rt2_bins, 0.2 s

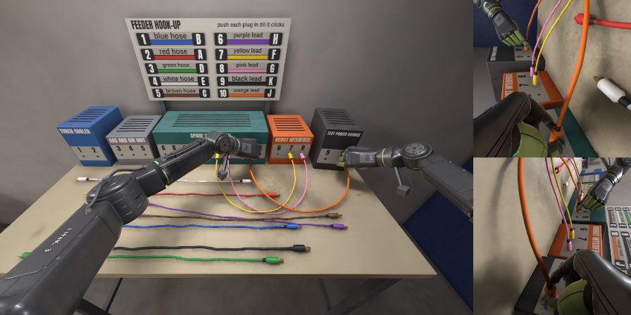R 654 -421 61, 73 -7 -68, 9 100 -1, 1, tips 15 38 123, 17 63 126, 7 45 62, -10 43 56, -22 42 51. L 695 -45 65, 72 -4 -69, 6 100 1, 4, tips 18 -35 124, 16 -62 125, 7 -45 63, -10 -43 55, -22 -42 51. Base. Camera 103 -1 516, 79 1 -61, 1 -100 0

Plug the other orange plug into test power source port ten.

0 123 130 126 128 128 128 255 126 109 138 126 150 139 128 128 128 128 128 128 128 128 128 123 126 127 128 128 128 255 127 147 137 125 109 137 128 128 128 128 128 128 128 128 128 128 128 128
